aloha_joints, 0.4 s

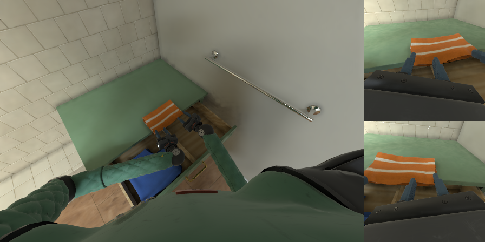R joints -12 12 -10 114 42 -28 -51, 654 -131 867, 84 48 -26, 54 -79 28, 44. L joints 29 27 -87 112 -47 -102 81, 571 19 867, 93 29 -21, 24 -94 -25, 44. Torso joints 858. Base. Camera 128 -16 1606, 55 -12 -83, -21 -98 0
[0.501, 0.465, -1.516, 1.950, -0.821, -1.774, 1.405, 0.40, -0.217, 0.211, -0.183, 1.986, 0.734, -0.496, -0.883, 0.40, 0.858, 0.000, 0.000, 0.000]

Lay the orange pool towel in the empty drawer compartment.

[0.503, 0.485, -1.550, 1.977, -0.821, -1.767, 1.165, 0.40, -0.233, 0.236, -0.201, 2.016, 0.573, -0.502, -0.984, 0.40, 0.860, 0.000, 0.000, 0.000]
